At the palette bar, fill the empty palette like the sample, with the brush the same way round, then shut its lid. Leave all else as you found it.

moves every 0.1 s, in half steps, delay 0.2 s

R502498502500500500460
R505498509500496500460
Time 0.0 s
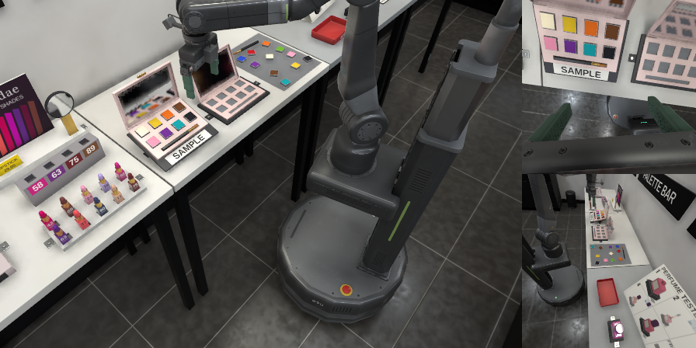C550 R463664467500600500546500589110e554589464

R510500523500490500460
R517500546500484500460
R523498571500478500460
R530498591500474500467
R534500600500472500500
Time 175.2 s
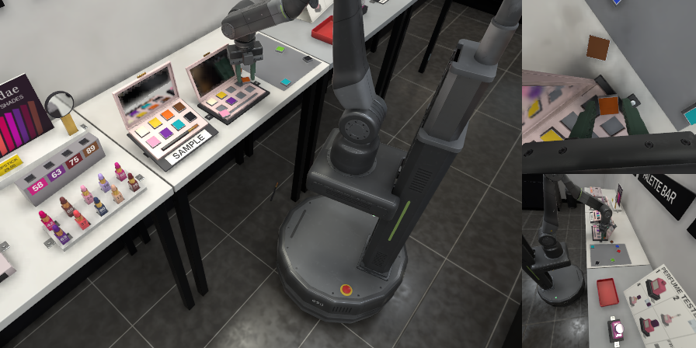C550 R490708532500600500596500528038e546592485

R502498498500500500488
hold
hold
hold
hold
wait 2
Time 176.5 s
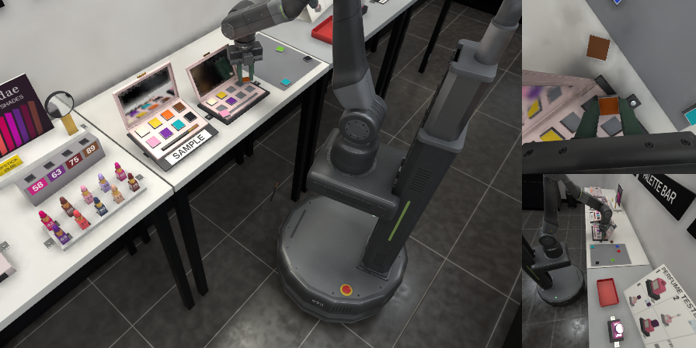C550 R490707532500600500596500528028e546592485

R483484482500474500500
R472492474500466500500
R467498469500462500500
R469500470500462500500
R474498474500462502500
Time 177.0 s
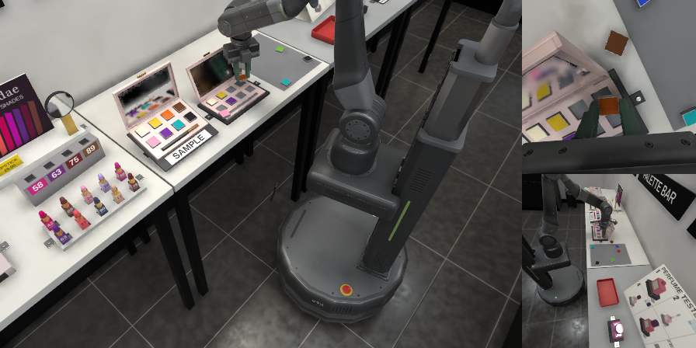C550 R485703528500600500588499548028e545592483

R478498477498464502500
R483500480498470500500
R486502486500478500500
R490500489
R495500493500496500500
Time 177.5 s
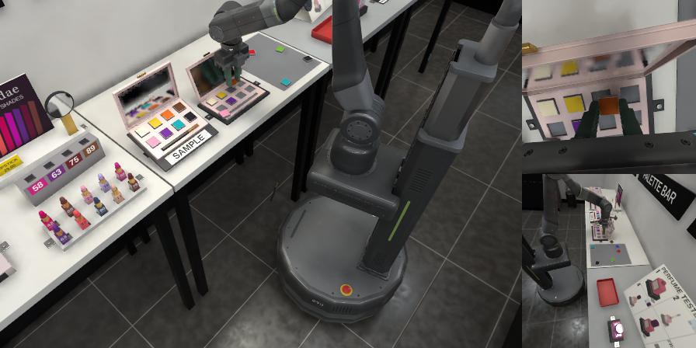C550 R479704522500600500570500571028e543593481

hold
hold
hold
hold
hold
hold
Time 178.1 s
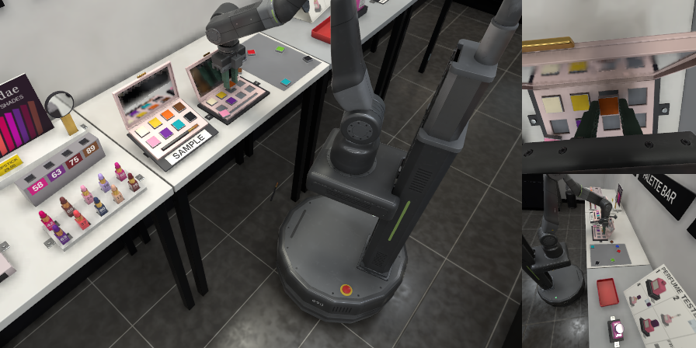C550 R477704521500600500566500575028e542593481

hold
hold
R502508500
R502514500
R500514500
R500510500
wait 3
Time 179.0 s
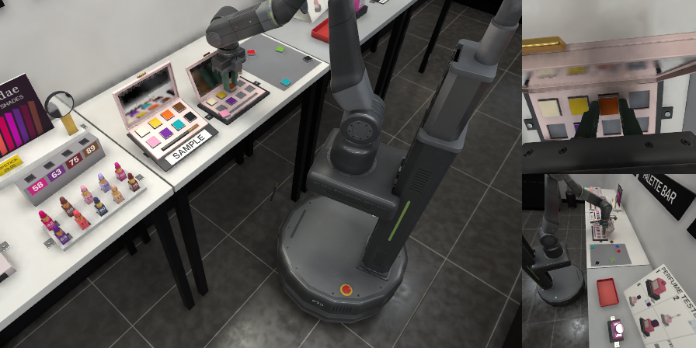C550 R477707521500600500566500575028e540594482

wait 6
R502504500
R504510499500500500507
hold
R502502500
hold
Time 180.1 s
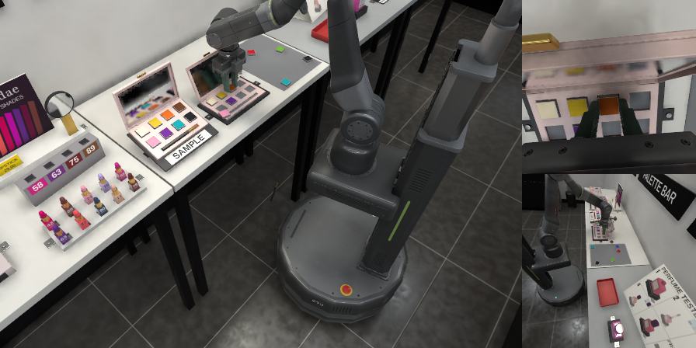C550 R477709521500600500566500575028e540594482

hold
hold
hold
hold
hold
hold
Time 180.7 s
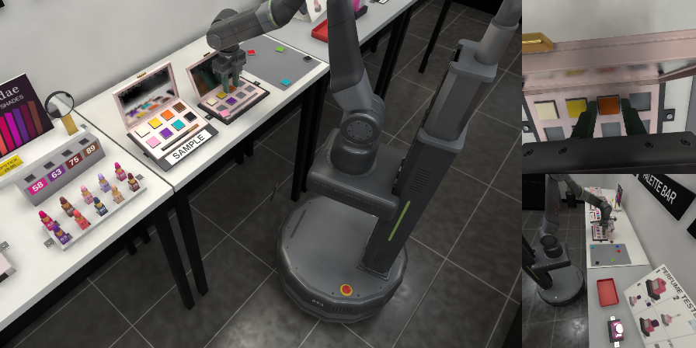C550 R477709521500600500566500575035e540594482

R502486500
R501472496
R499456478500506500500
R495450452500510500503
R492462424500516500500
R492480406500520500500
R489496403500522500500
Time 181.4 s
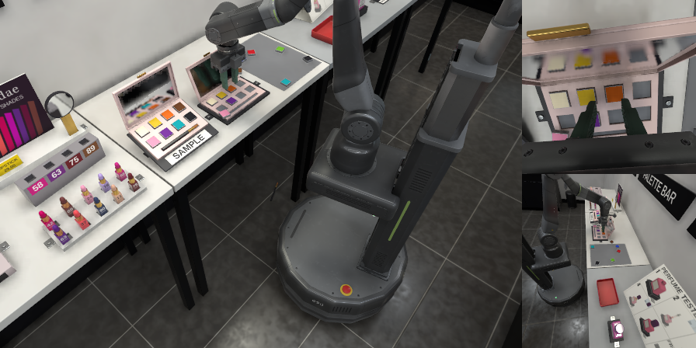C550 R476699514500600500570500572035e546591477

R490504410500522500500
R493508426500518502500
R495512442498514502500
R499514464498508500500
R499514482
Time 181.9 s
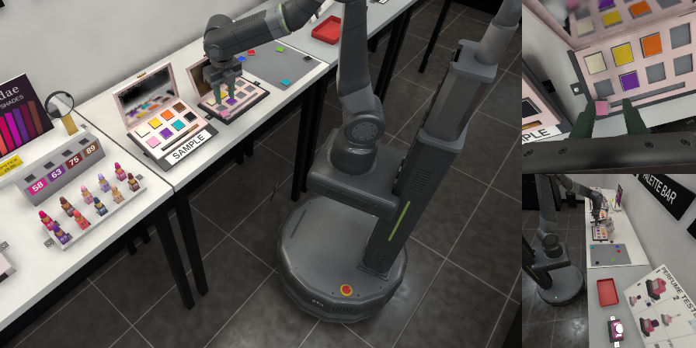C550 R474700491500600501582500557038e548590470

R501508494
hold
hold
hold
hold
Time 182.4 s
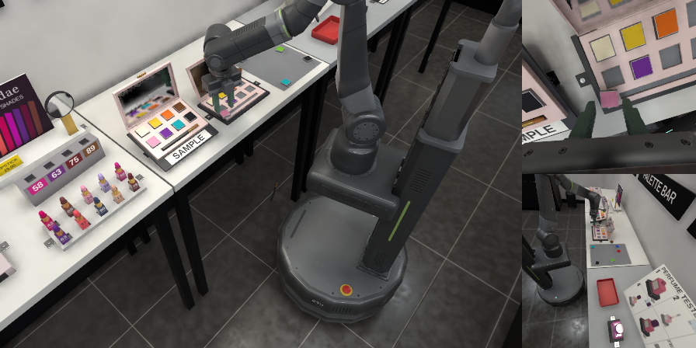C550 R473702488500600500583500556038e547591469

hold
R500510500
R500518502
R502522502
R502518500
R502514500
R500508500
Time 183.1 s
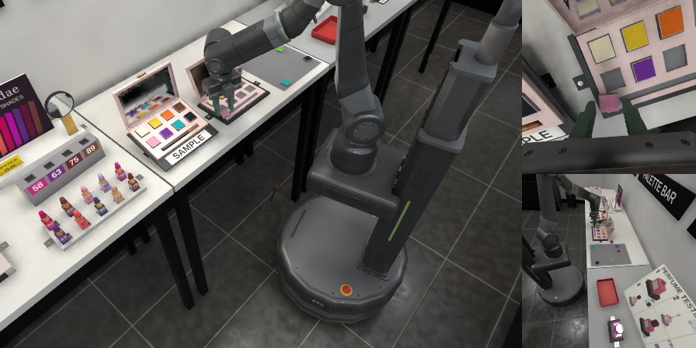C550 R473706488500600500583500556038e545591469

hold
R502500500
R502500500500500500488
hold
hold
hold
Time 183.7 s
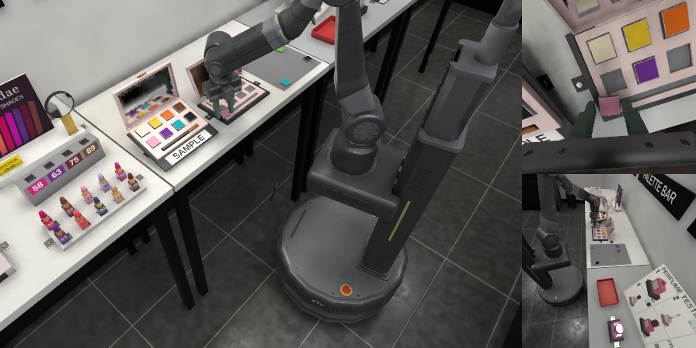C550 R473708488500600500583500556034e544592469

hold
hold
hold
hold
hold
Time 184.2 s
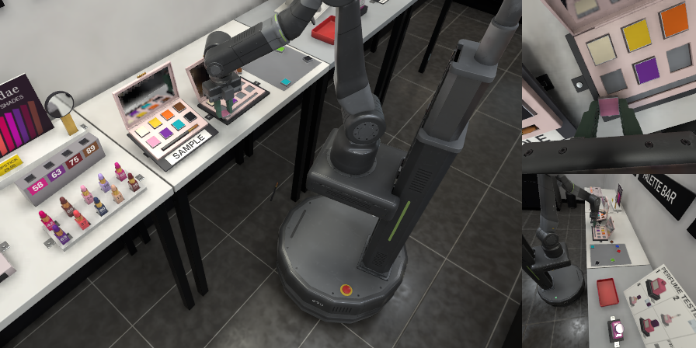C550 R473708488500600500583500556028e544592469

hold
hold
hold
hold
hold
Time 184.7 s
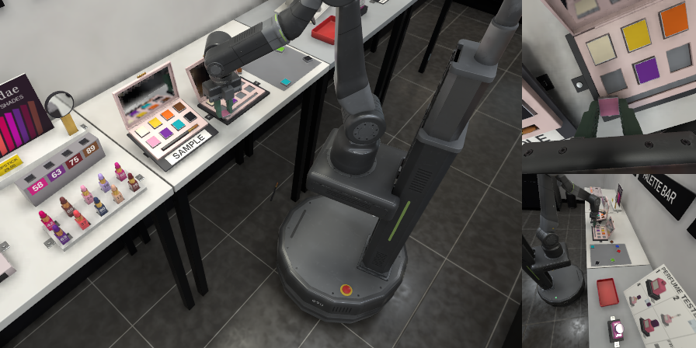C550 R473708488500600500583500556028e544592469

hold
R502494500
R502488502500498500500
R499480508500492500500
R496478515500486500500
R493484523500476500500
R492494529500470500500
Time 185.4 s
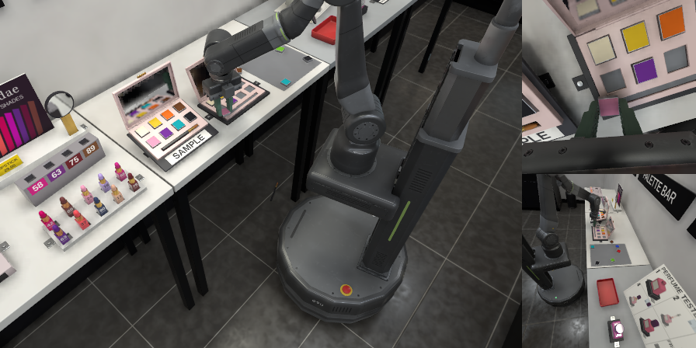C550 R473705489500600500581500559028e545591470

R490500530500474500500
R493500523500480500500
R496502515
R499502508
hold
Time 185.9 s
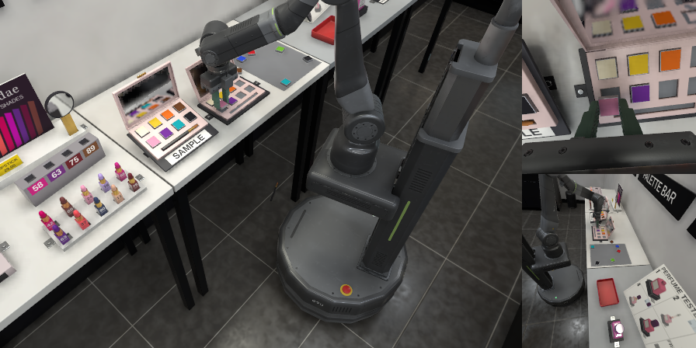C550 R471704496500600500566500575028e543592472

R500498502
hold
hold
hold
hold
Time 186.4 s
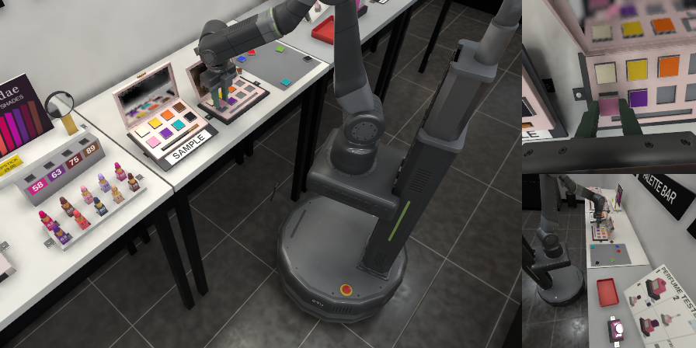C550 R470704496500600500566500575028e542592472

hold
hold
hold
hold
hold
R502500500
hold
R502500500500498500500
R502498500
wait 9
R502508500
R504514499500502500500
R504514499
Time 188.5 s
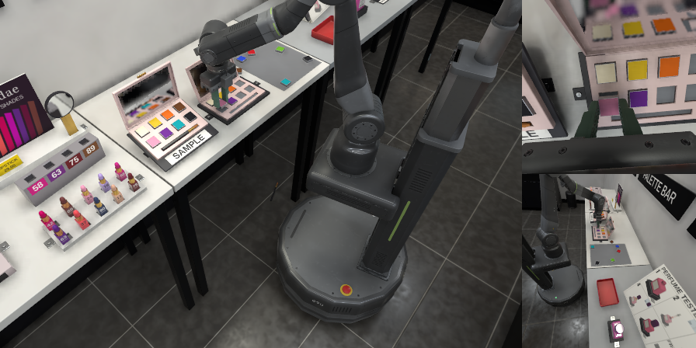C550 R470704496500600500566500575028e542592472

R502510500
hold
hold
hold
hold
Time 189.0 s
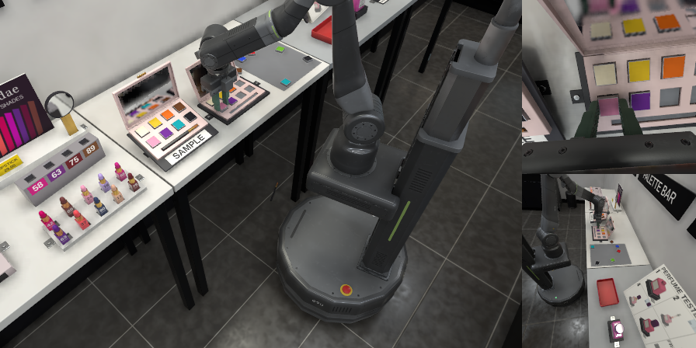C550 R471707496500600500566500575028e540593472

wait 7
R502504500
R502510500500500500507
hold
hold
hold
hold
